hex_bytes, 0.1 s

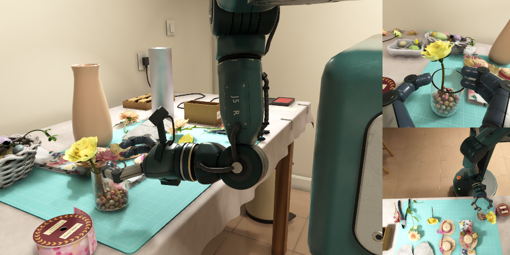R -139 204 519, -93 7 36, 35 -17 92, 38, tips 0 -27 109, 10 26 109, -10 26 109. Camera 1055, -1 28 96, 100 3 0

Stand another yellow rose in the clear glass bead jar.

8128CD794810743822AC180080D7FD8007E78018007E7801
